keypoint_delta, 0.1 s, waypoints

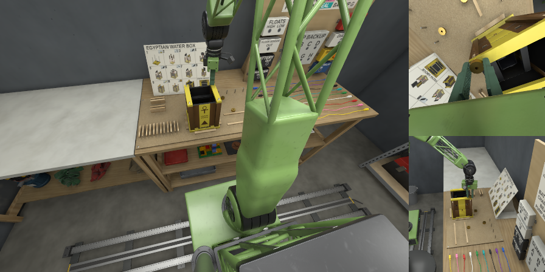R 41 408 643, 0 100 0, -9 0 -100, 25. Camera 599, 0 81 59, 100 0 0

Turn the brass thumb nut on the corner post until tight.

R500502500500500489502500511
